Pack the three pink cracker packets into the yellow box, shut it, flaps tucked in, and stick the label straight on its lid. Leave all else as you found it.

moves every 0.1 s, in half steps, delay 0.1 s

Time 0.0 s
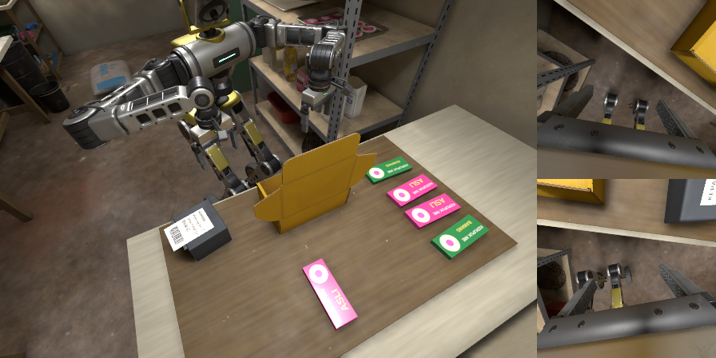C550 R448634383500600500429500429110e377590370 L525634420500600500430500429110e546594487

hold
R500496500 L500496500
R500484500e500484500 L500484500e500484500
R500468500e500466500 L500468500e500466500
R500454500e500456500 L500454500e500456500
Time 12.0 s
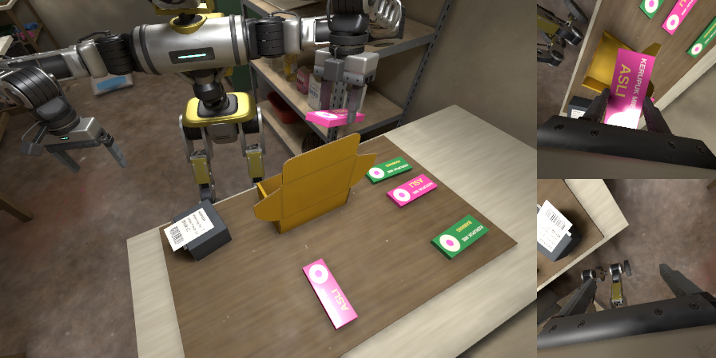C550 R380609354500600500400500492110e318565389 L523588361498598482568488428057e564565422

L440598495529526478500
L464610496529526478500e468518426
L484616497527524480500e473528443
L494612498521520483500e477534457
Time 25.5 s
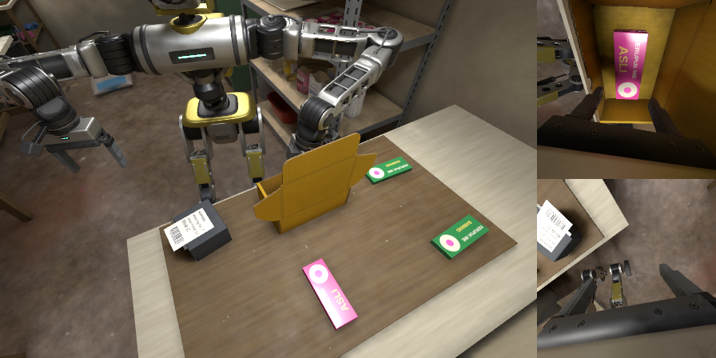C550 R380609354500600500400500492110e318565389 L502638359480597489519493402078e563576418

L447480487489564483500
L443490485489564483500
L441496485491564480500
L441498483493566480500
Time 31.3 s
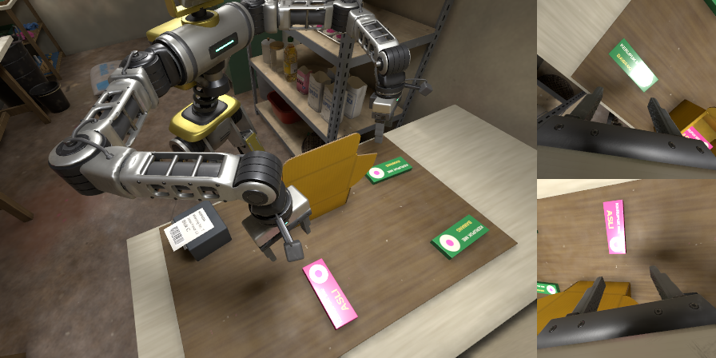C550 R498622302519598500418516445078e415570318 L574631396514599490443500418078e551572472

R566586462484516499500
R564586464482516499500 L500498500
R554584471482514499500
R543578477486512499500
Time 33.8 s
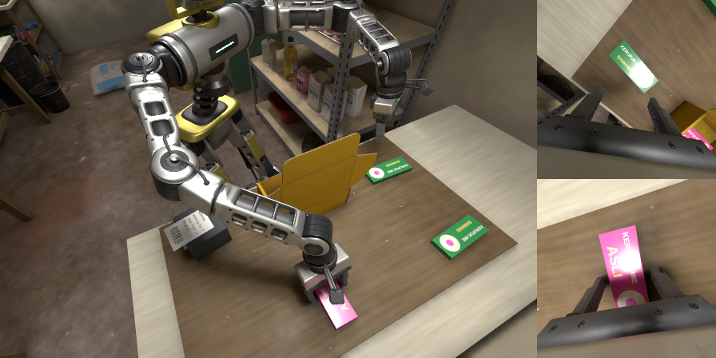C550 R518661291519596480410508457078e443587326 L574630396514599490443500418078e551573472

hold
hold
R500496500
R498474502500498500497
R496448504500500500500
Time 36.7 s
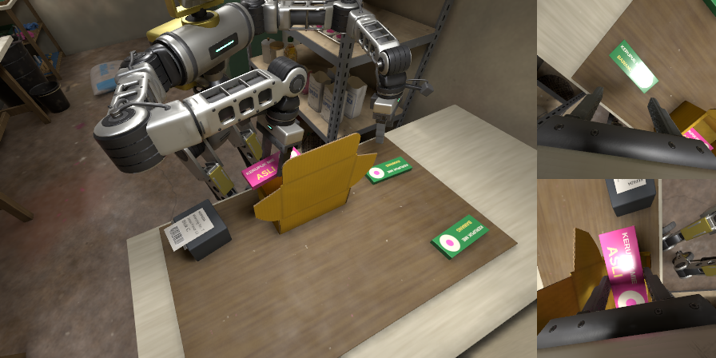C550 R491615353482597487448502585057e439562323 L574631396514599490443500418078e551572472

R568570526498514504500
R551572517498510502500
R531562508
R514546503
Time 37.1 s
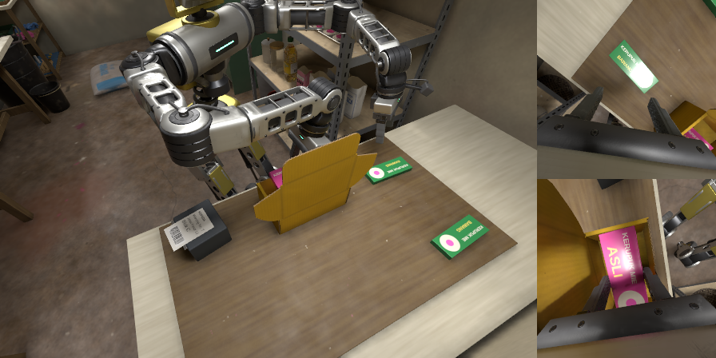C550 R506630360476596489457500590057e456570331 L574630396514599490443500418078e551572472

R504522500
R500506498
R500500498
hold
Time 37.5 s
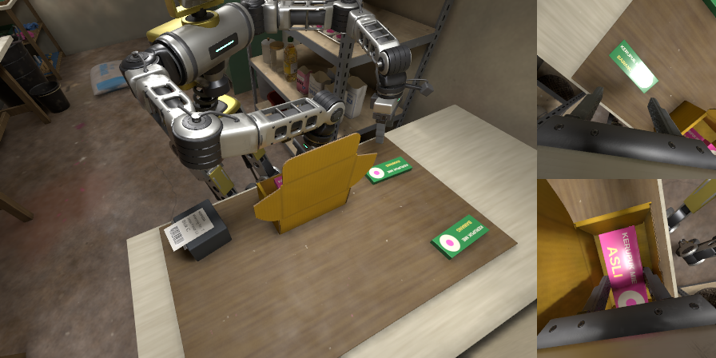C550 R508636360477597489457500590057e458573332 L574630396514599490443500418078e551572472

R500504500
R500526500
R500552500
R500560500
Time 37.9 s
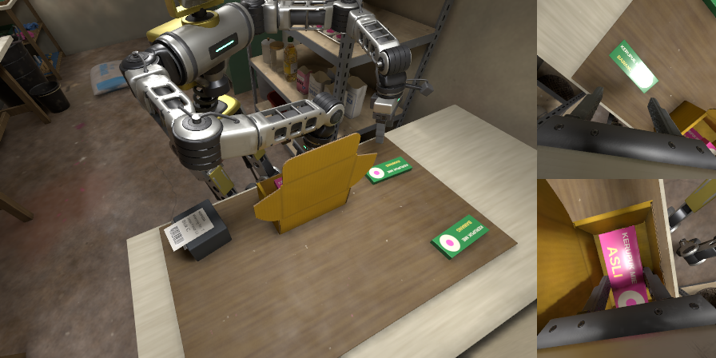C550 R508637360477597489457500590057e458574332 L574630396514599490443500418078e551572472

R500554500500502500500
R500542500
R500530500
R500516500
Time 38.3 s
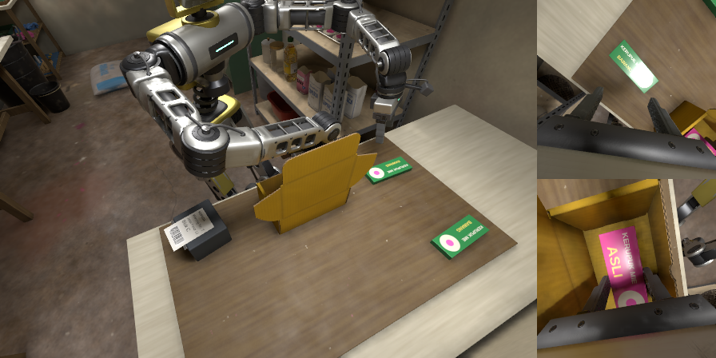C550 R508650360476597489458500591057e458580334 L574630396514599490443500418078e551572472

hold
hold
R500502500500498500521
hold
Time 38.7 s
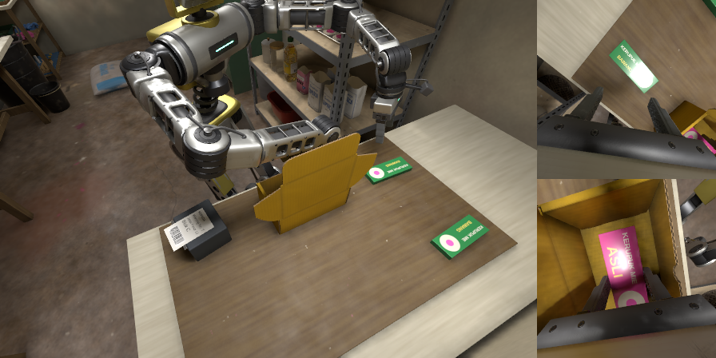C550 R508652360477597489458500591057e458581334 L574630396514599490443500418078e551572472

R500500500
hold
R500494500
R500472500
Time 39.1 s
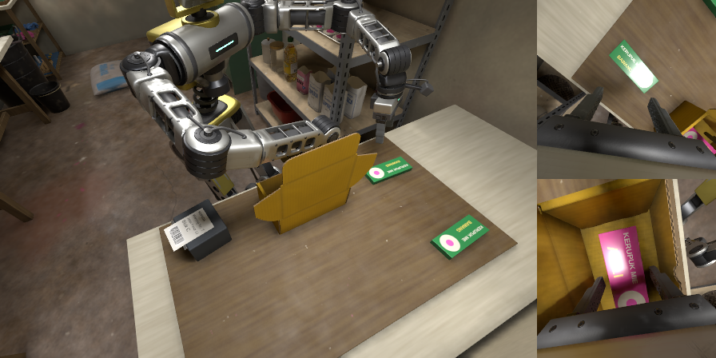C550 R508652360477597489457500590078e459581334 L574630396514599490443500418078e551572472

R500448500
R500440500500488500500
R500446502502470500500
R500460504502452502500e500466498
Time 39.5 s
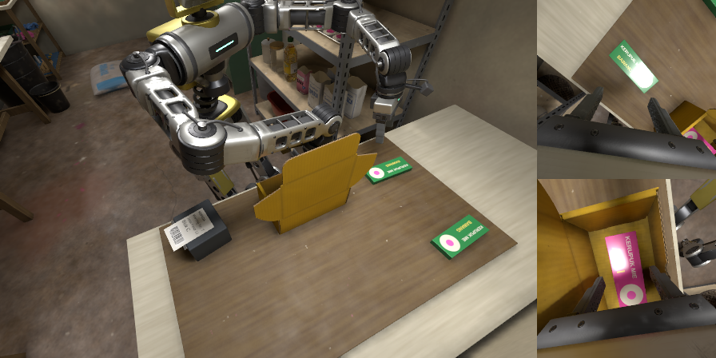C550 R508643360477597488454500589078e458576333 L574630396514599490443500418078e551572472

R498474506500440502500e498470498
R496486508500432500500e496484496
R495494510500430500500
R493498512500428498500
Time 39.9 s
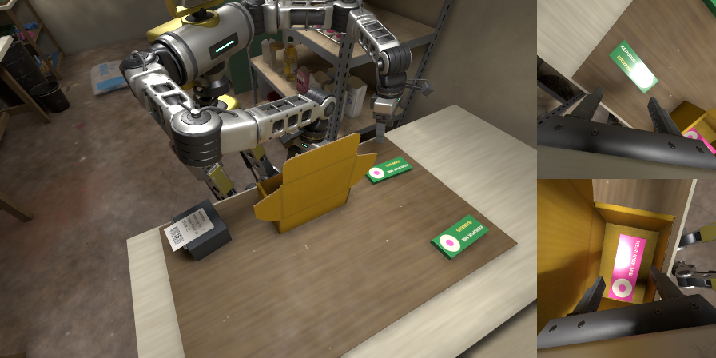C550 R507637361484597480421500561078e457571332 L574630396514599490443500418078e551572472

R493500514500428498500
R493500514500428498500
R495498516498428500500
R495494518498428498500
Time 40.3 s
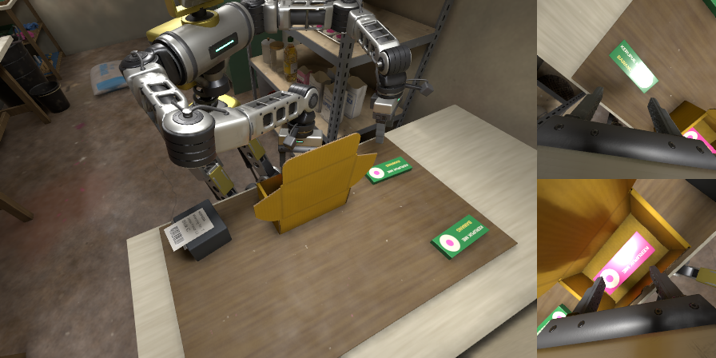C550 R506636364499597474400501510078e454569330 L574630396514599490443500418078e551572472

R497492518498428498500
R497492518496430498500
R497492518496430498500
R497494520496434500500
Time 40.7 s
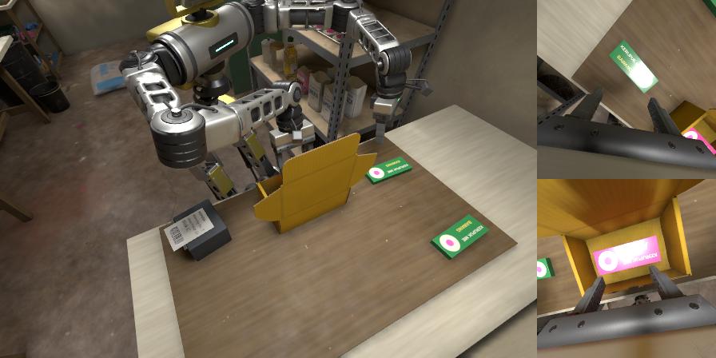C550 R505635368514596475410502456078e451567328 L574630396514599490443500418078e551572472

R497494520496442500500
R495494520496456500500
R493494516498470500500
R497496510500484500500
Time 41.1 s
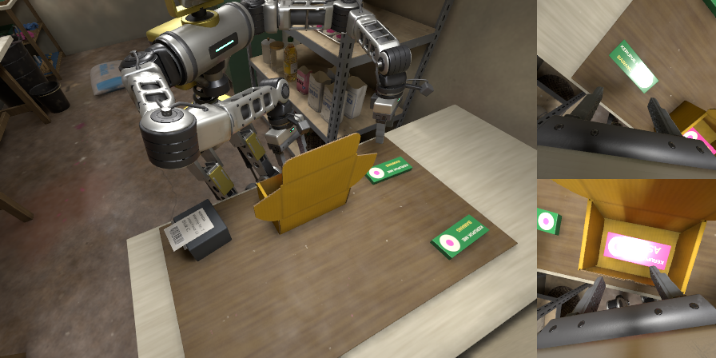C550 R504633373524595481438500422078e448566327 L574630396514599490443500418078e551572472

hold
hold
R500498500e500490500
R500488500e500480500 L500490500e502488502
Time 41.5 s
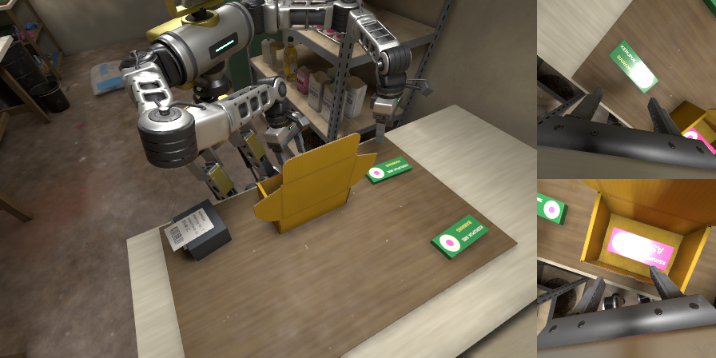C550 R504633374525595483444500417078e448565327 L574630396514599490443500418078e551572472

R500474500e500472500 L500474500e500472500
R498460500e500464500 L500458500e500460500
R498456500e500456500 L500454500e500456500
R500458500e500456500 L500458500e500458500
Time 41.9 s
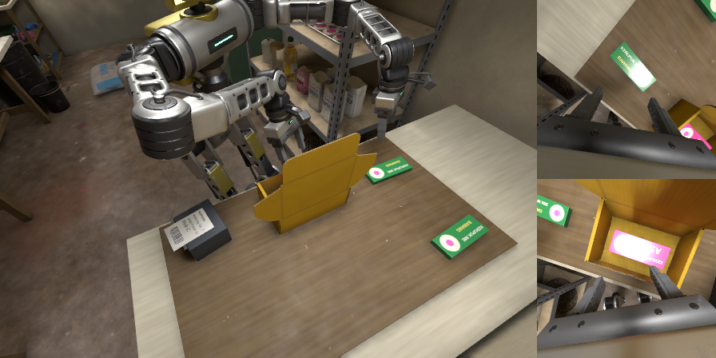C550 R504627374525595483443500418078e448559327 L574625396514599490443500418078e551567472

R502468500e502466500 L500470500e500466500
R500484500e500482498 L500484500e502482502
hold
hold
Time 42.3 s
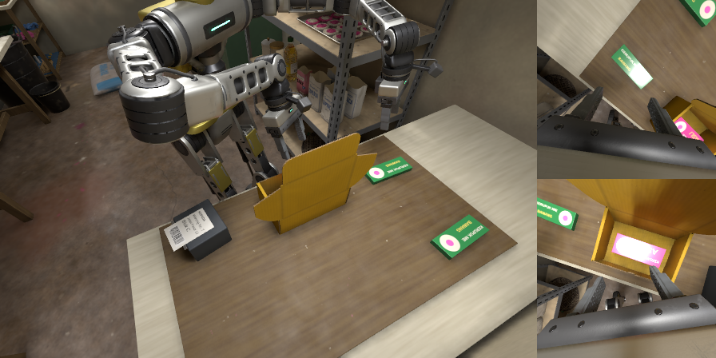C550 R503620374525595483443500418078e448552327 L574618396514599490443500418078e551559472

hold
hold
hold
B497500491
B493500476
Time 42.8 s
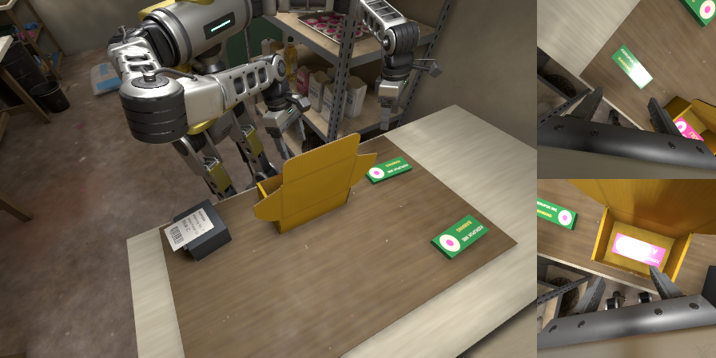C550 R503620374525595483443500418078e448552327 L574618396514599490443500418078e551560472

R498500498 L496498498 B489500461
L496498496 B487500457
B489501465
B494501482
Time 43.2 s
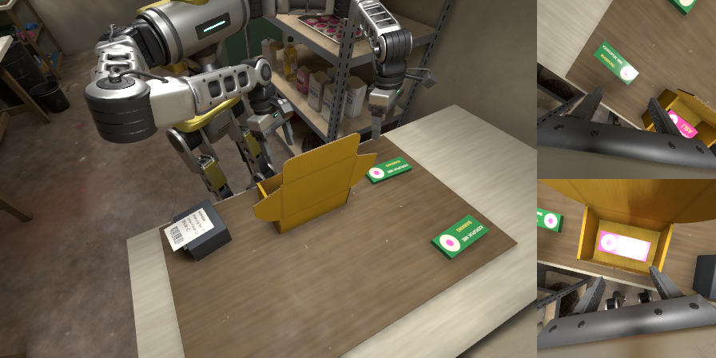C550 R492620370523595480435500424078e432552329 L564618384513599489435500424078e549560462

R504500502 L506502504
hold
R500500500
hold
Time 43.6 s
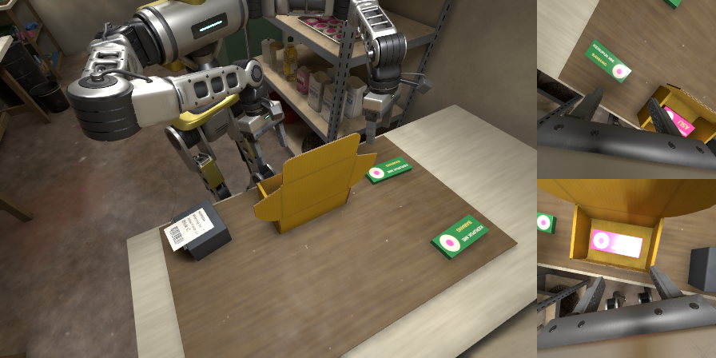C550 R489620369523595479433500426078e428552330 L562618382513599489433500426078e548560460

hold
hold
R489494479504510498462 L489482481502486502462
R475486457508524498500 L480462461502470504500
R463484454514540495500 L473452451504454508500
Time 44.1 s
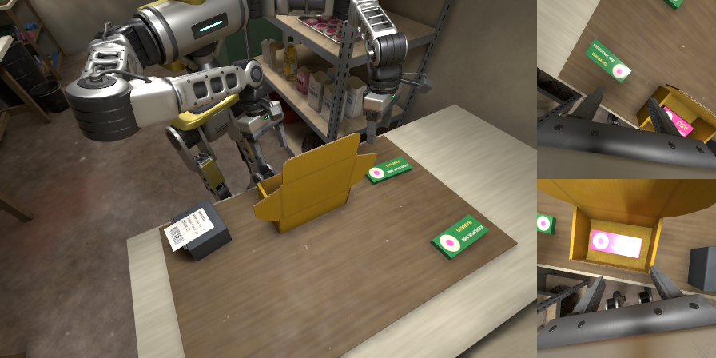C550 R488620368523595480431501428073e426552329 L561617380512599489436500423061e548559458

R460486460518554495500 L473456455507440510500
R466484464520560495500 L473460455505432510500
R474480465520562497500 L475464455503432512500
R482476465520564497500 L480472459501432512500
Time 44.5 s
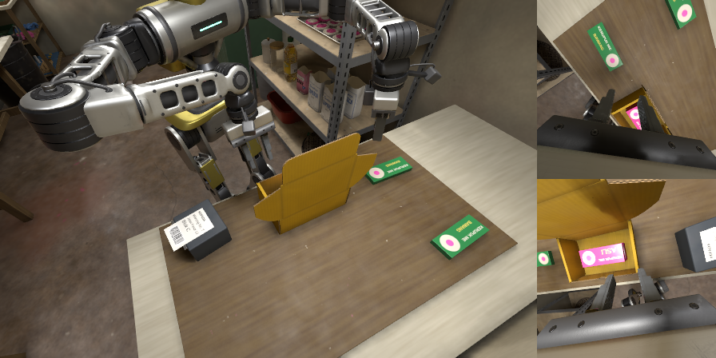C550 R480616358519597484409511459040e411552326 L555607370508600498474500403040e541555443

R490476465518564499500 L482482463499432512500
R494478464518564501500e478490499 L484494467499440512500
R496480464518564501500 L488504473499448510500
R498482462516564501500 L493516478498462508500
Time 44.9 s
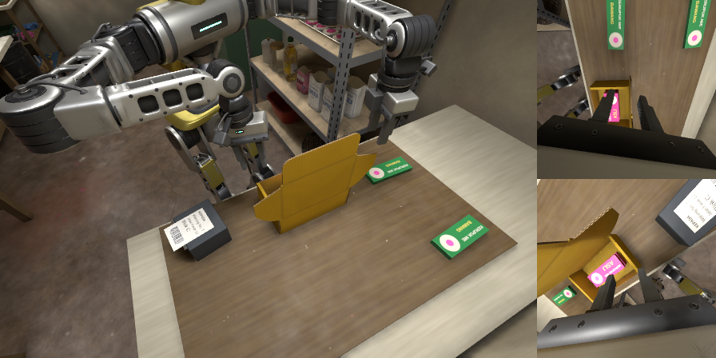C550 R477611350514599490402515509040e404552325 L551602361499600500524500403040e531553431

R502482460516564503500 L495522486498478504500
R505478454514564505500 L498516494498490502500
R509470447512564505500
R513466445510560505500
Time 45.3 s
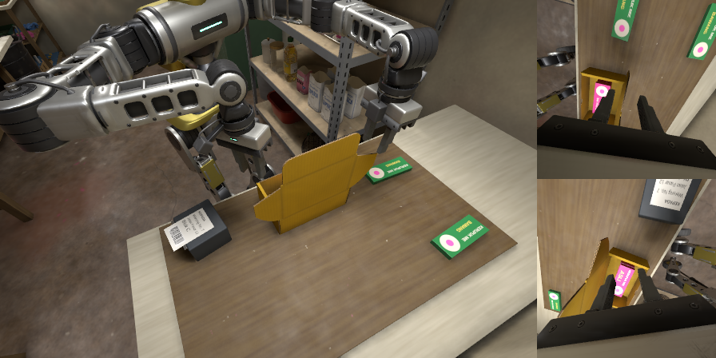C550 R478607341509600497418509557040e403551326 L549606358495600498543501410040e528555427

R515468445510556503500
R517486451506546502500e514490501
R516508463504534502500e516494501
R511524479502518502500 L500502500
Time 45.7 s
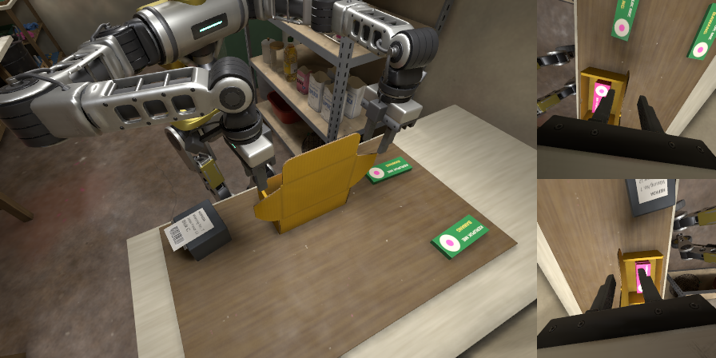C550 R481601329505600502449501586040e406549326 L549606358495600498543500410040e528555427

R506532492500508502500
R502522496
hold
hold
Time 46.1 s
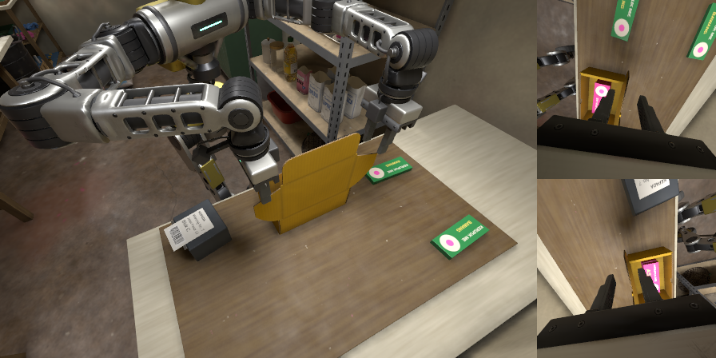C550 R482606326504600503458500591040e408550326 L550606358495600498543500410040e528555427

hold
R500518502500500500488 L498518500500500500488
R500538504 L498538500
R502548502 L498548500
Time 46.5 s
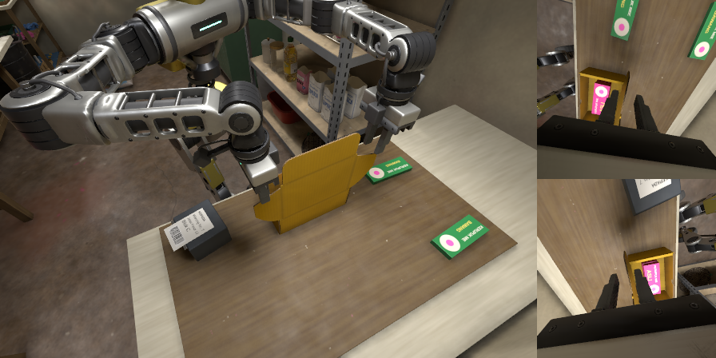C550 R482609327504600502458500591028e408551326 L549609358495600498542500409028e528556427

R502548502 L498548500
R502540502 L498542500
R502532502 L500530500
R502518500 L500516500
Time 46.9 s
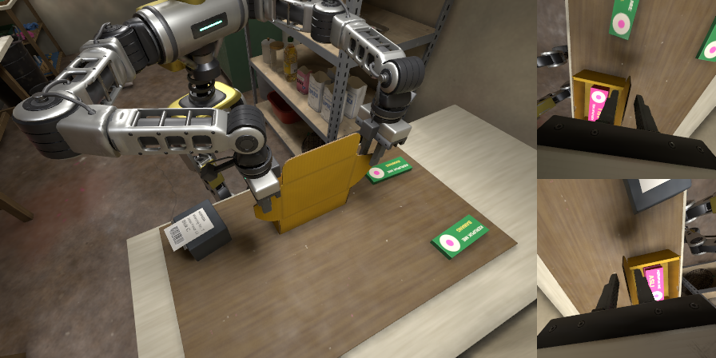C550 R483618327504600502457500590028e408555325 L549619358495600498543500410028e528561428

hold
hold
hold
R500498500500500500472 L500500500500500500472
hold
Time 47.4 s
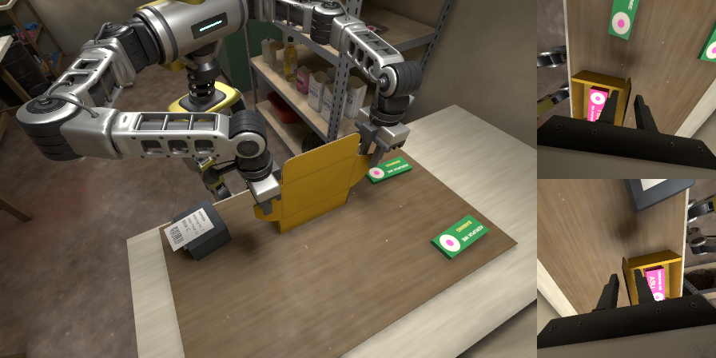C550 R483620327504600502457500590028e409556325 L549620358495600498543500410028e528562428

hold
hold
R498500504500508500500 L498500504500490500500
R496500508500524500500 L496500508500476500500
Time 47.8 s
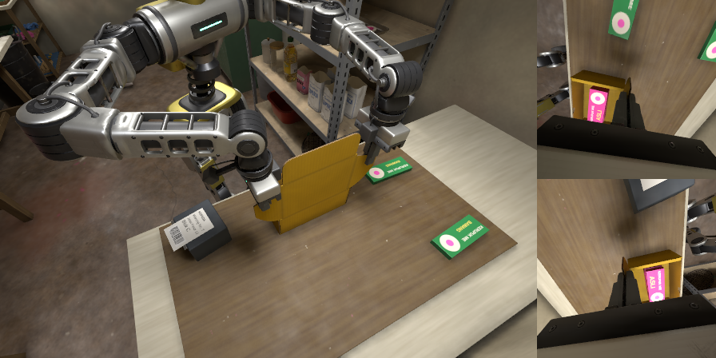C550 R483620327504600502457500590002e409556325 L549620358495600498543500409002e528562428

R495500516500542500500 L491500513500458500500
R495500522500558500500 L487500517500442500500
R498500526500566500500 L481500519502434500500
R502500526500570500500 L479500517502430500500
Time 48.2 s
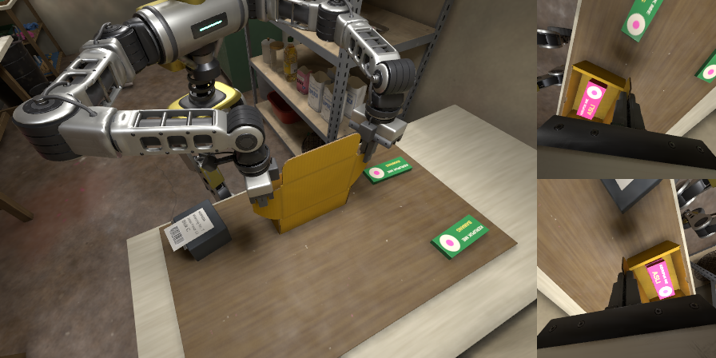C550 R482620330505600501480500598002e408556325 L547620360496600496563500422002e534562433

R506500526500572500500e512494501 L477500513502428500500
R510500527500572500500e514492501 L475500511502428500500
R511500525500572500500e522492503 L472500508502428500500
R515500523500572500500 L472500504502428502500
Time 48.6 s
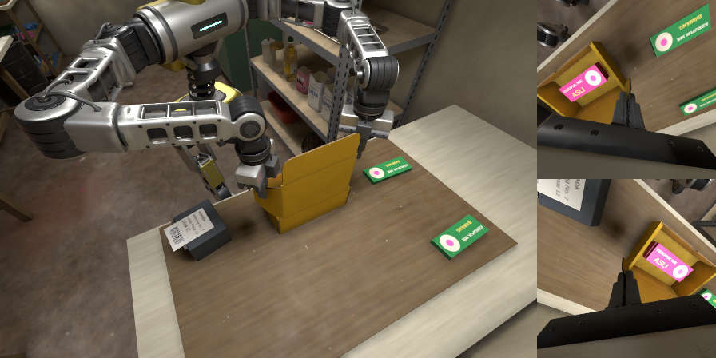C550 R483620336505600498539500592002e409555325 L542620364499600495596500471002e538562439

R517500521500570500500 L472500500500428502500
R521500519500570500500 L472500498500430500500
R519500515498564500500 L474500496498436500500
R515502513496550496500 L478502497496450500500
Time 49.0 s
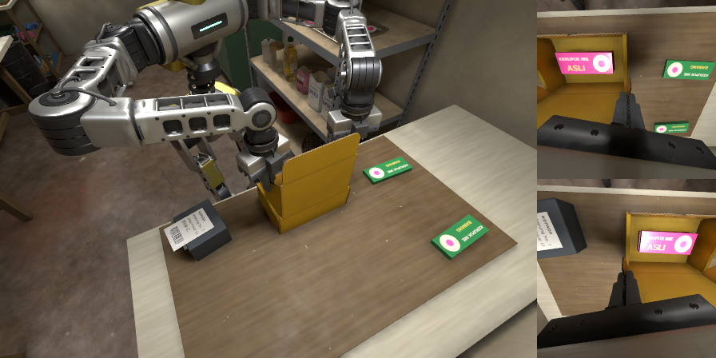C550 R486620341503600496581500559002e415555326 L536620364502600495597500525002e538562439

R505508518485534491500 L482508507484468495500
R496518526469516486500 L485516521469484486500
R488524531459504482500 L488524531461496482500
R484528529457496482500 L490528531459504480500
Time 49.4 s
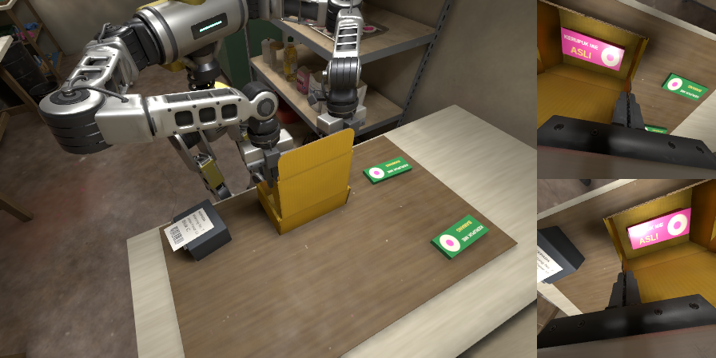C550 R487622345508598482594499535002e418554327 L532622366510598482587500550002e542563446

R485526523463492486500 L490526527465506482500
R489522517471496490500e528506506 L491522521473506486500
R493514510482498493500 L495514512483504491500
hold
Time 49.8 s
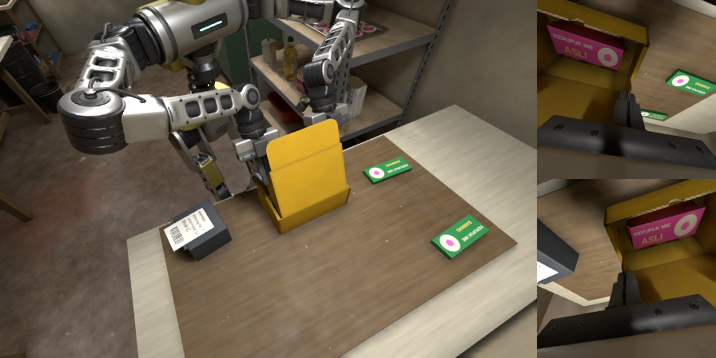C550 R485627350521587456592498539002e423556328 L530627371521587456589501546002e548568460

hold
L500502500
hold
R500500500500502500526
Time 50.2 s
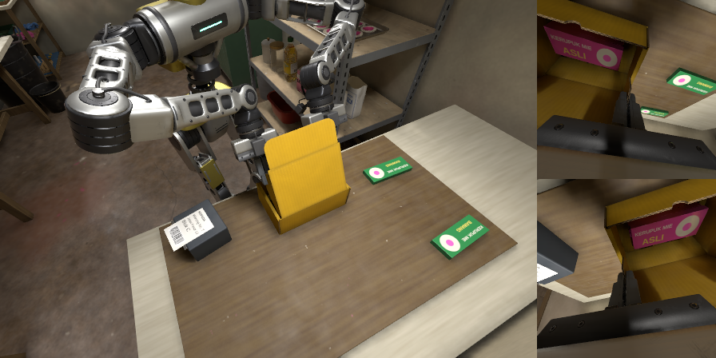C550 R484628351522586453592498540002e424556328 L530628372522586453589501545002e548568462

hold
R500500500500500500500
hold
R496488506
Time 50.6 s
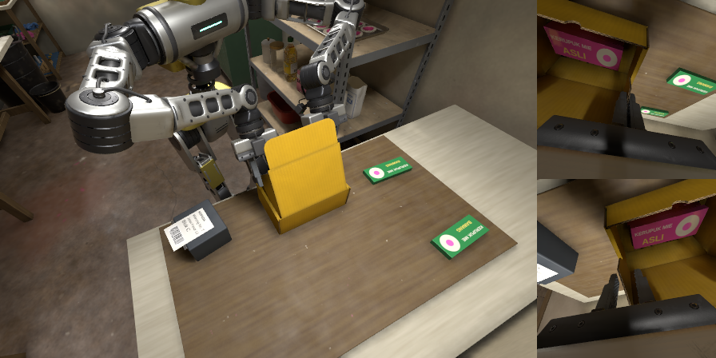C550 R484628351522586453592498540028e424557328 L530628372522586453589501545002e548568462

R493468516
R487458523508500498500
R485462525522500493500
R485472521535500488500
